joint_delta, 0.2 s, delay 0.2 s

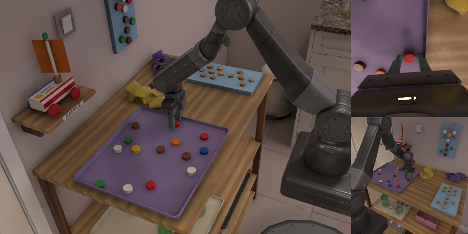R joints -6 53 79 0 49 6, 612 -11 861, -1 0 -100, 0 -100 0, 44. Torso joints 482. Base. Camera 60 966 1750, 39 -69 -61, -89 -45 -6

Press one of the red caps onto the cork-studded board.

R500500500500501500460 B500500500
